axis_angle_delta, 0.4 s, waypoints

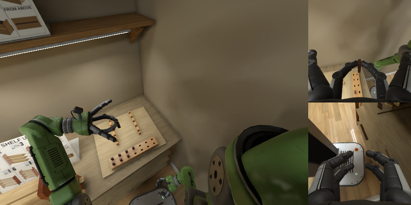R 183 -95 644, 0 71 -71, 100 0 0, 30, tips 18 -23 146, 18 23 146, -18 23 146, -18 -23 146. L 426 50 1237, 0 -97 -24, -100 0 1, 126, tips 18 102 130, 18 -101 130, -18 -10 146, -18 10 146. Base. Head -18 48. Camera 107 -26 1662, 64 -21 -74, -31 -95 0

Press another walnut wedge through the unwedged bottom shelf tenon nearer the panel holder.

right position: 0.0 0.0 0.0; gripper: 3.0; thumb: 0.0 -0.1 0.0; index: 0.0 0.0 0.0; middle: 0.0 0.0 0.0; ring: 0.0 -0.1 0.0
left position: 0.0 0.0 0.0; rotation: -0.95 -0.28 -0.16 0.1; thumb: 0.0 -0.1 0.0; index: 0.0 0.0 0.0; middle: 0.0 1.3 -0.6; ring: 0.0 -1.5 -0.7
base: -0.7 3.2 0.5
